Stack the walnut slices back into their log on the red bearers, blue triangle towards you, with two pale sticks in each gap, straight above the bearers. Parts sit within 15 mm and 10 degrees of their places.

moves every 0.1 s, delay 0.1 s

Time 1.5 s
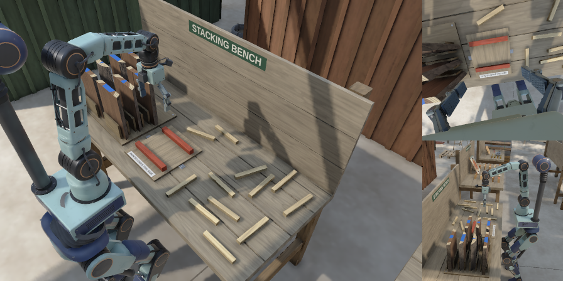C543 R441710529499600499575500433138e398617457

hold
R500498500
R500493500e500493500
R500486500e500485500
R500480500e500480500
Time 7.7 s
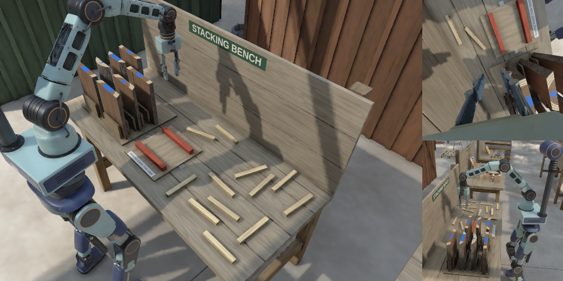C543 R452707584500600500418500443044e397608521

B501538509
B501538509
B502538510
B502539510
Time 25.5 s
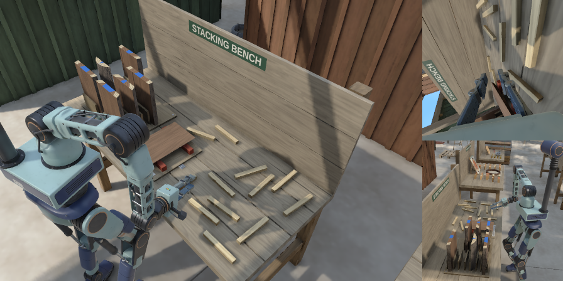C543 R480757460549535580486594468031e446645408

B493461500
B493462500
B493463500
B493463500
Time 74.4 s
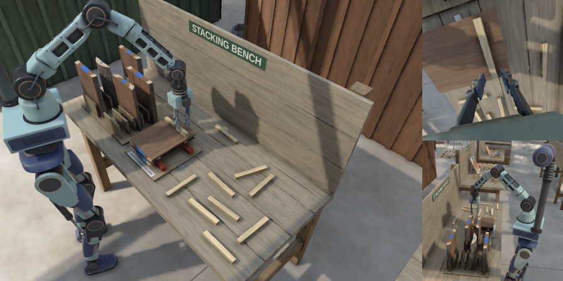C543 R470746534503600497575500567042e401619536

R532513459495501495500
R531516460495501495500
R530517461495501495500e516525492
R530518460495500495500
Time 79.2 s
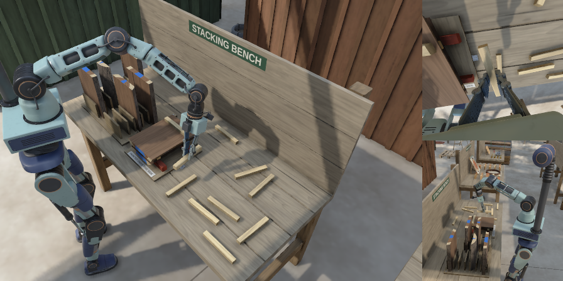C543 R474753499482596480572499430019e414644538

R472491512500534501500
R470492513500534501500e492487509
R470494514500534500500e490486511
R470496514500534500500e490485508
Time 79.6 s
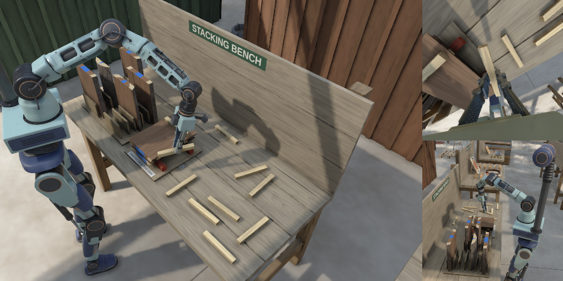C543 R462749505474596492528500404019e410638541

R470497514501534501500e489484506
R469499515501534501500e489485507
R467501516500534501500e487484509
R466502516500533501500e485483509
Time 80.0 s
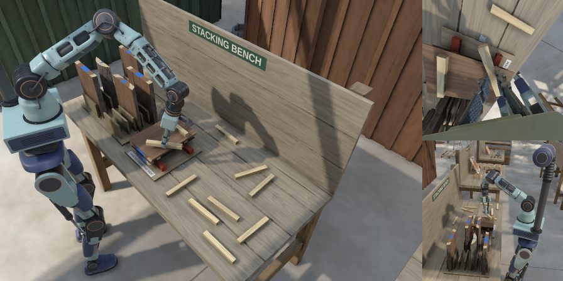C543 R448748511474596507475500403019e405630545

R466503516500531500500e485484508
R468505515500528500500e486486508
R477508512500520501500
R487512507501511501500
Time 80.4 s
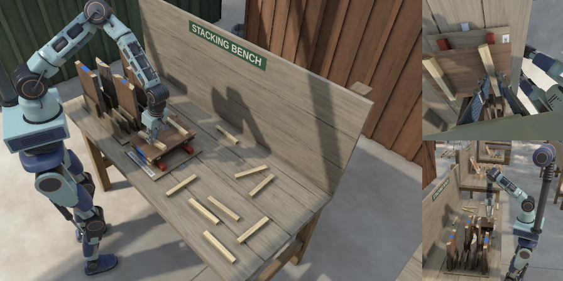C543 R433749518480596518433500425019e398623549

R495514503
R498512500500501500500
R500506500
R500504500
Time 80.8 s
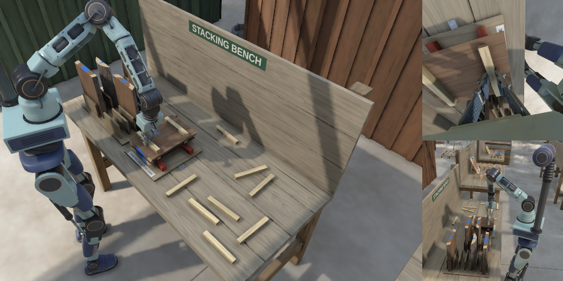C543 R430754520481596521426500433019e399624549

hold
hold
R500504500500500500525
hold
hold
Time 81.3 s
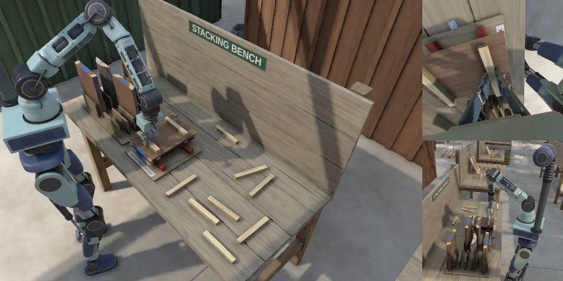C543 R430754520481596521426500433021e399625549

hold
hold
hold
R501494499
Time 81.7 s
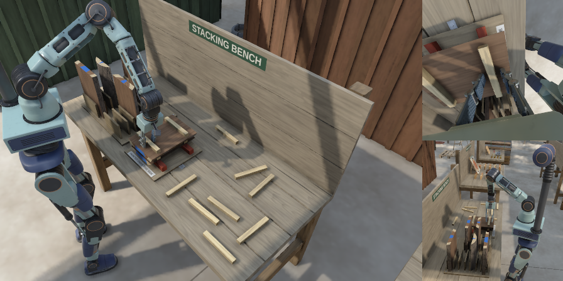C543 R430755520481596521426500433044e400625549

R502483498
R500475505
R497473517
R494471529e472480516
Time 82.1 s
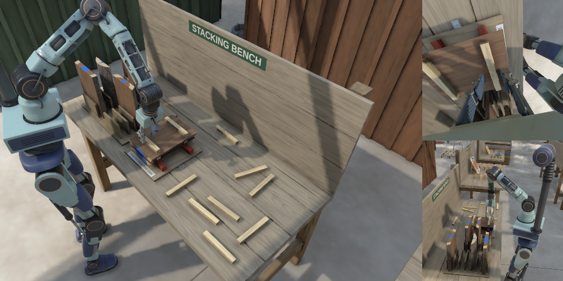C543 R430747522482596521426500433044e396620549

R492468537e465478518
R491466540e463477515
R491466540500500500500
R491467541
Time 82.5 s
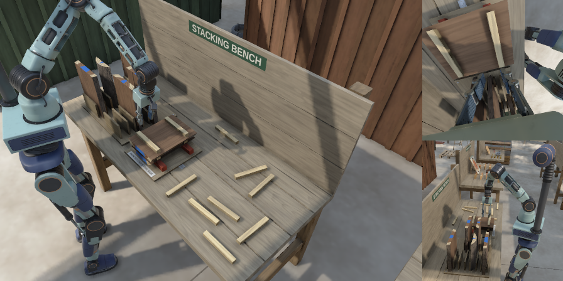C543 R426733538482596521426500433044e382611555

R490468542
R490469542499500500500
R490470543497500498500e462487507
R489472545497500497500e461490508
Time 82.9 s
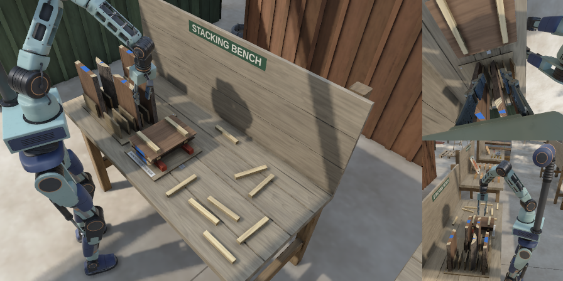C543 R422719556483597519426500433044e366602558

R488476547496500496500
R487481548496500496500
R486487548496500496500
R485490551495500496500
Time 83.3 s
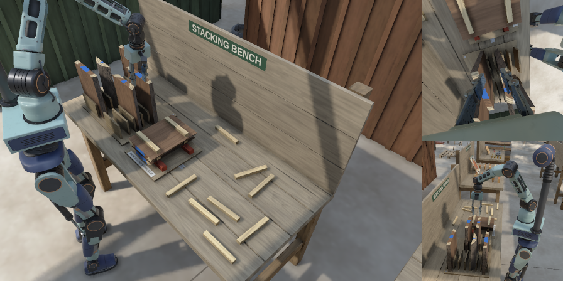C543 R417709577489599512426500433044e349598561

R484494552495500496500e473510519
R484497551496500496500e476513520
R483498550496500496500e478514520
R483499550496500496500e481516520
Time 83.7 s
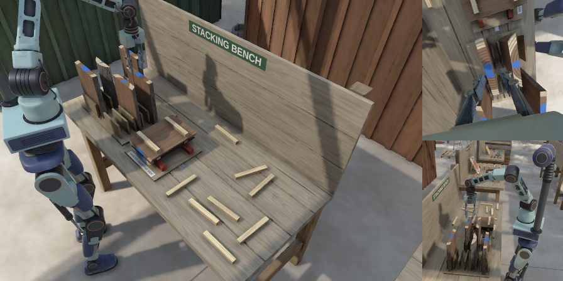C543 R410706599496600504426500433044e337602569

R483500551497500496500e484518520
R484502547e489518518
R486503541500500499500
R491502528
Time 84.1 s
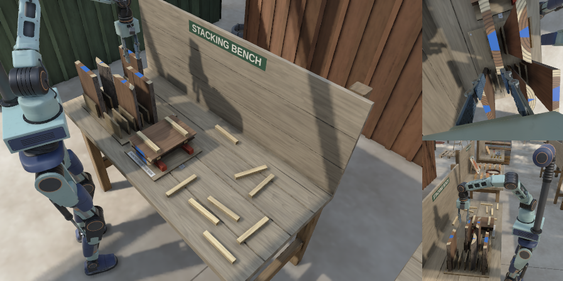C543 R403706620500600500426500433044e330610578

R496501512
hold
hold
hold
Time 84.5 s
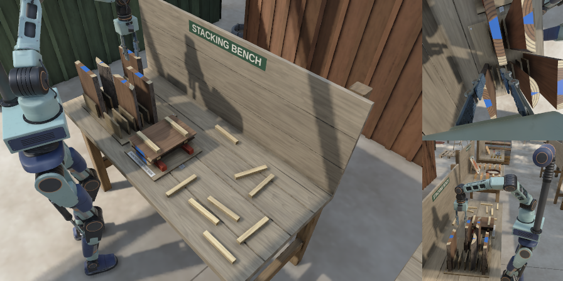C543 R401707625500600500426500433044e330613580

B496501500
B487503500
B475506500
B463508500
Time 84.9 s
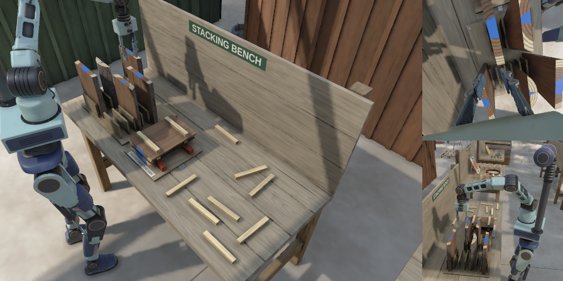C543 R398707625500600500426500433044e328613580

B453511500
B445513500
B442513500
B440513500
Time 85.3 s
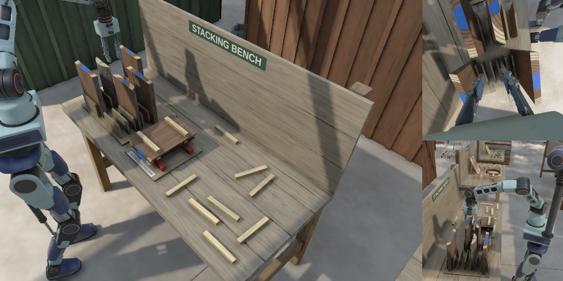C543 R376707620500600500426500433044e308613575

B442513500
B448512500
B455510501
B465508501
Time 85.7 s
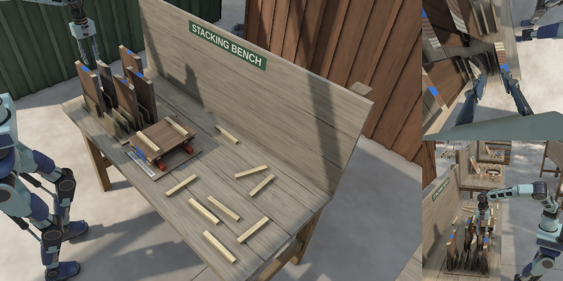C543 R351707615501600500426500433044e282613570

B477506500
B490503500
hold
hold
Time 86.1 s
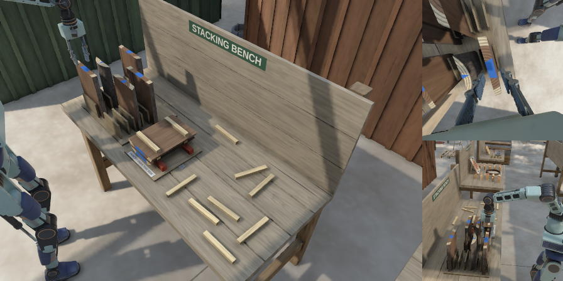C543 R342707613501600500426501433044e271613567

hold
hold
hold
hold
R502510498
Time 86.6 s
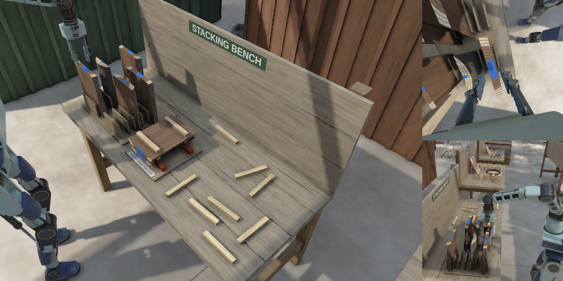C543 R343707613500600500426500433044e271613568

R503521497
R503526498
R501525499
R500521500
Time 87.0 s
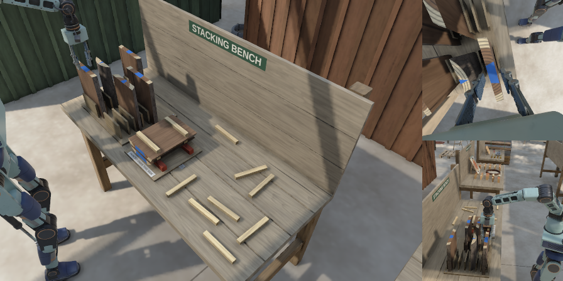C543 R343714612500600500426500433044e272615569

R499516500
R500509500
hold
hold
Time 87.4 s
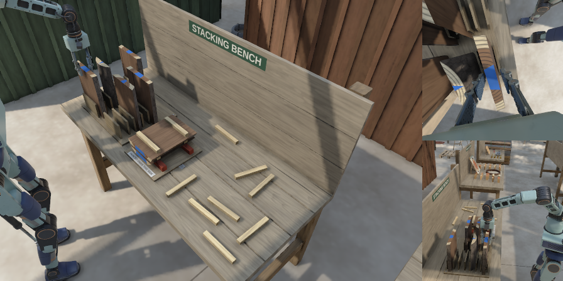C543 R343721612500600500426500433044e273618571

hold
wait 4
R501500501500501500460
R501500501500501500460
R500500500500500500460
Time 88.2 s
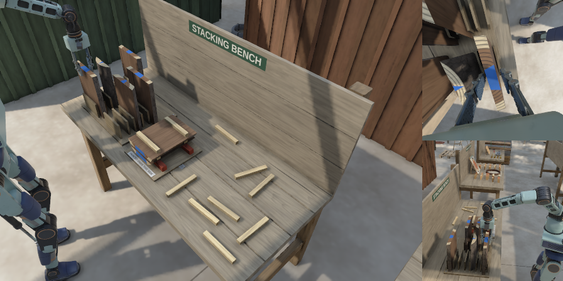C543 R344721612500600500425500433043e273618571

R500500499500500500466
hold
hold
hold
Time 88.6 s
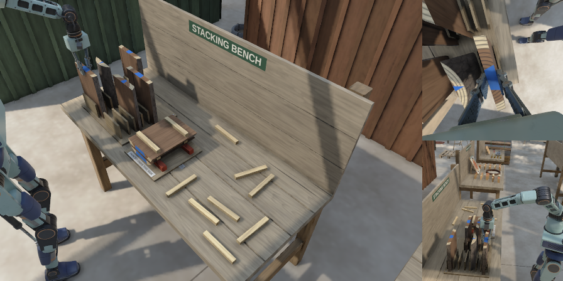C543 R344721612501600500425500433024e273618571

hold
R500492500
R500479500
R500463500e496488491
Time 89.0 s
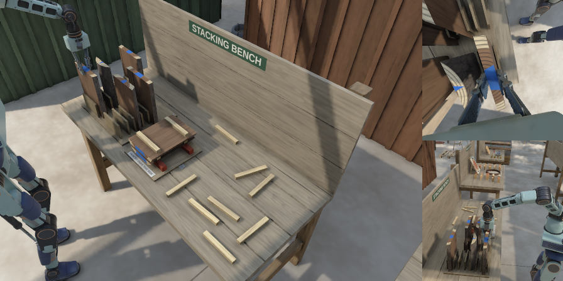C543 R343721612500600500425500434023e273617571

R500451499e496485488
R500448500
R500451500
R503456495
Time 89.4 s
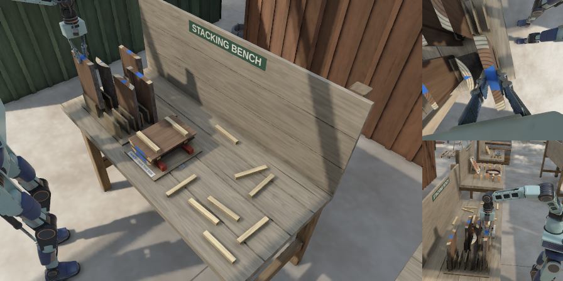C543 R344702612500600499425500434023e272612566

R510462487
R517468477
R522468469e510487486
R525467465e511488486
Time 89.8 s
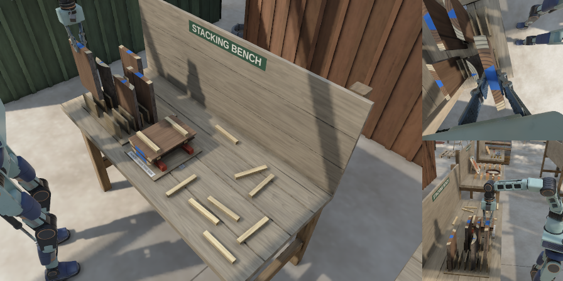C543 R348686607500600500425500433023e274605560

R526467464
R527468464
R527468465501500498500
R528469465503500496500
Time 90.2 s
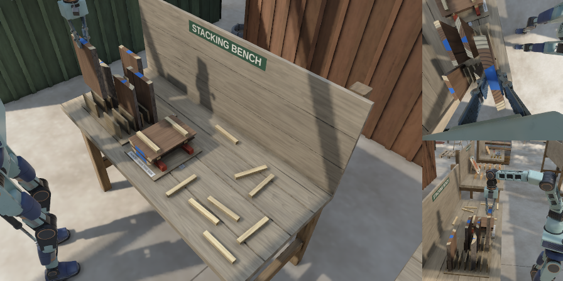C543 R359673591500600500425500433023e280600554

R529470464505500494500
R531472464506500493500e506487479
R533474465506500493500
R536476467507500492500
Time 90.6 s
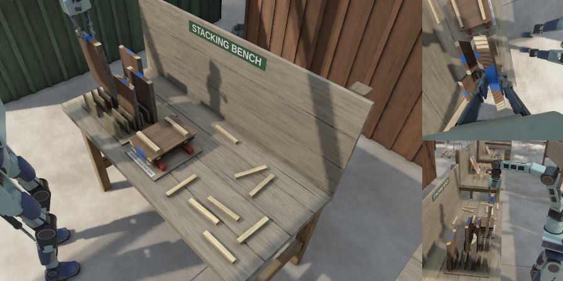C543 R372661576507599507426510433023e283594544

R538479467507500492500
R540483467507500492500
R543487469507500491500
R544492471507501490500
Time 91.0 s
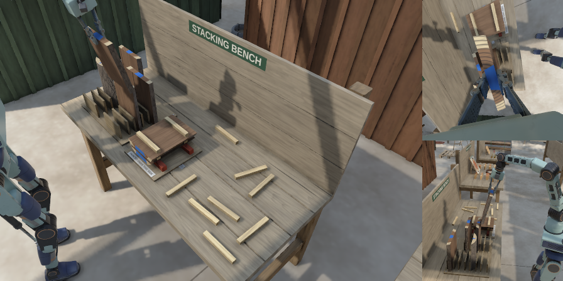C543 R389653561518597518428525435023e289591536

R544497473507501491500e522504496
R545503476507500492500
R548510478506500492500
R547515481505501493500
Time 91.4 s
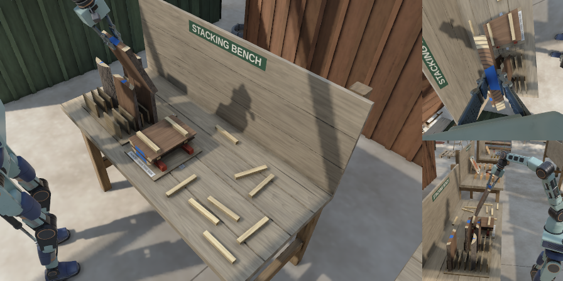C543 R409653549529591528432541439023e301593533

R544521484504501494500
R541526488502500495500
R538530490501500497500
R535535492
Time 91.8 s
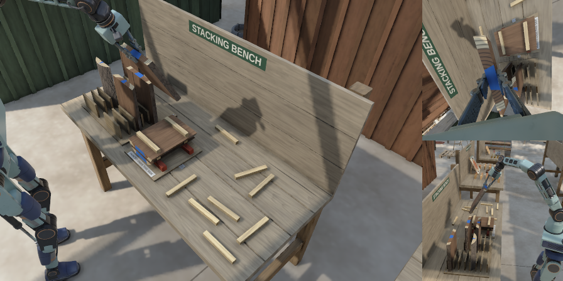C543 R429663541536587533435549441023e317600532

R532540493e532527502
R525543496e526525504
R518546498
R510541499
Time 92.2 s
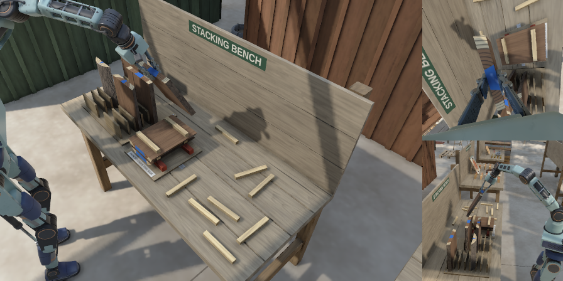C543 R443681538536587533436549441023e332612533

R504533500
R500519501
R498506501
hold
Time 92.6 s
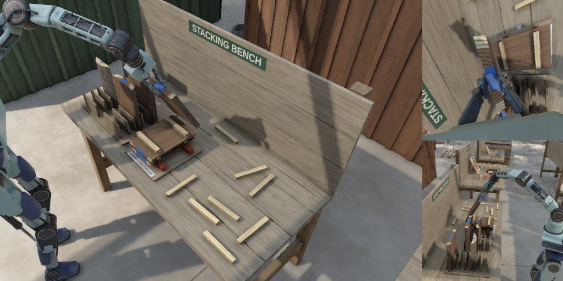C543 R447697537536587533435549441023e337618533

hold
hold
R499497501502500498500
R499498500
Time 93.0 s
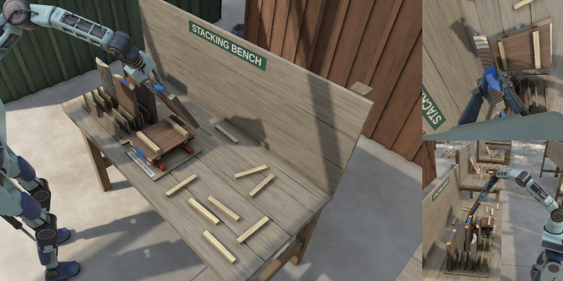C543 R446697537536587533435549441023e337618533

R499506498503500497500
R498514495504500496500
R494517492505500496500
R491514490505500495500e498494495
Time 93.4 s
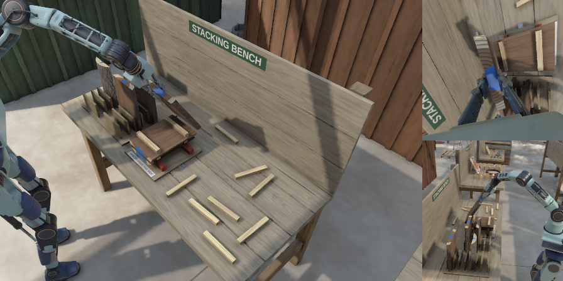C543 R446702536540584536438554443023e337617532

R487513488506500493500e496491493
R484513486507500493500e496489487
R480515483508500492500e498489481
R479519481509500491500e502492478
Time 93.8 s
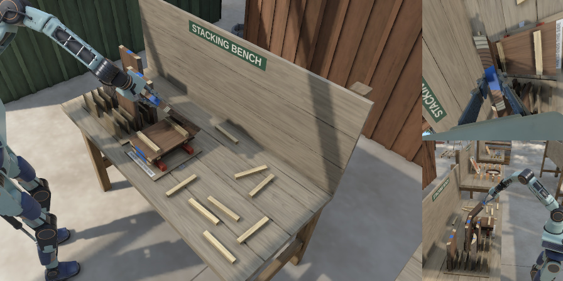C543 R440710531548576543443565449023e335613529

R478523481511499489500
R478526482511499489500
R480529482512499488500
R482530484511499489500
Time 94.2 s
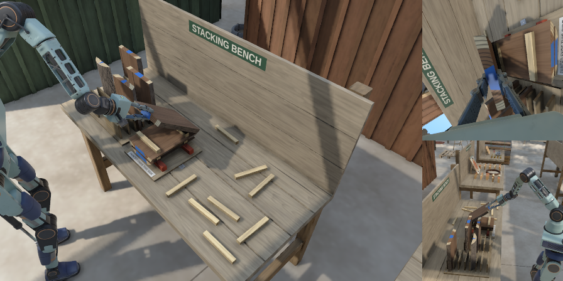C543 R431721522561557555457582462023e340614518

R485531486511499489500
R487530489511500489500
R488531491512500488500e529553478
R490532492512500488500
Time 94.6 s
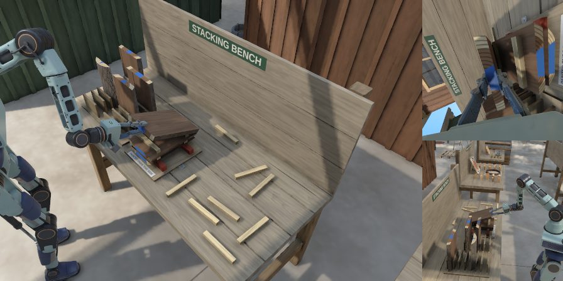C543 R425735517570533563476594478023e353631507

R492530494511500489500
R494526495509500491500
R496521497507500493500e506538478
R497517498505500495500e502528474
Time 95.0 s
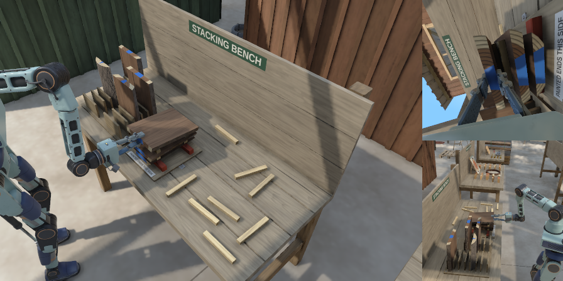C543 R422748514574508567494600494023e363657496

R498512498504500497500e500520479
R498508499502500498500e499512485
R499504500
R499501500
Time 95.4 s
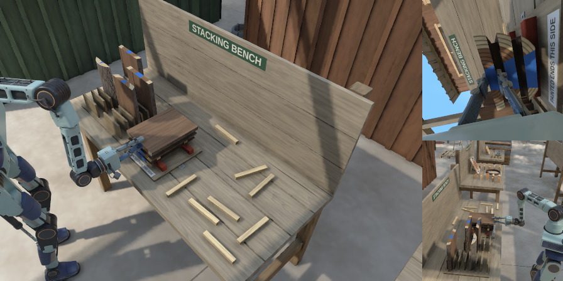C543 R421753514574499567501600501023e363668487

hold
hold
R499501500500500500510
R499500500500500500508
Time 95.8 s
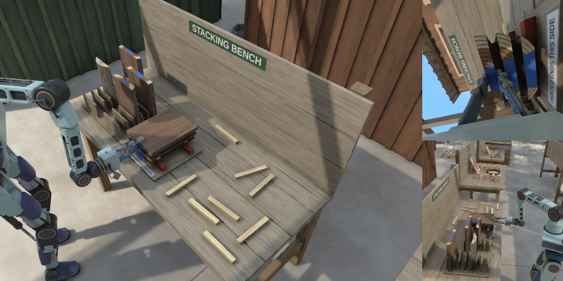C543 R421754514574499567501600500023e363668486

R500500500499500501500
hold
R495501495e499499493
R485501486e496497478
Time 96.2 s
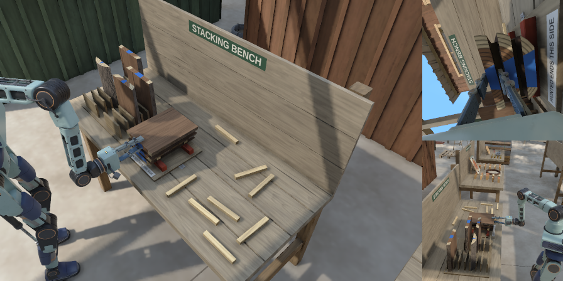C543 R421753513574500567500600500031e363668486

R479499481e495495475
R479493484499500502500e494486478
R481482493495500505500e494466490
R485468503492499508500e492441508
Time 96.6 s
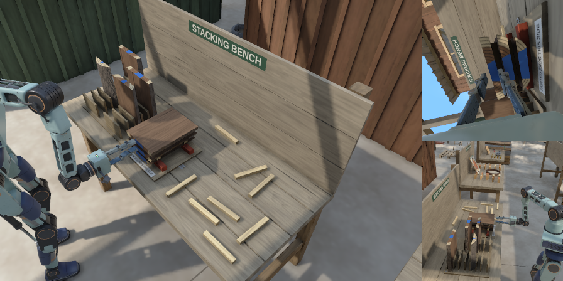C543 R412752506575503566497600498031e361665477

R493461516489499511500e488426527
R503467529488500513500
R512473536487500514500
R518482538487500515500
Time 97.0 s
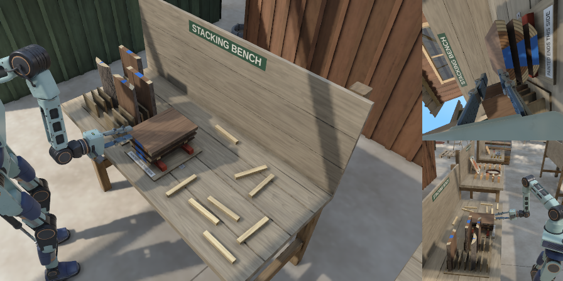C543 R411737515572527564480596482031e356636487

R520489537488501514500
R521494537488501514500
R519498534488501513500
R516501530489501512500
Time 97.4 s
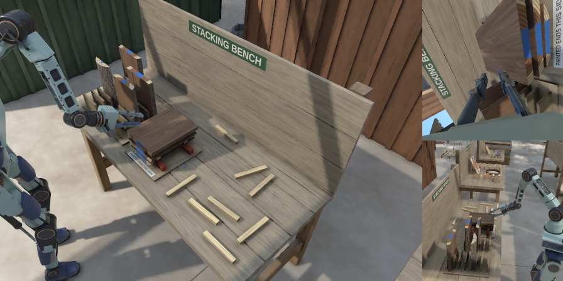C543 R420733531564553556460585465031e344616505

R510503520492500509500
R505501509
hold
hold
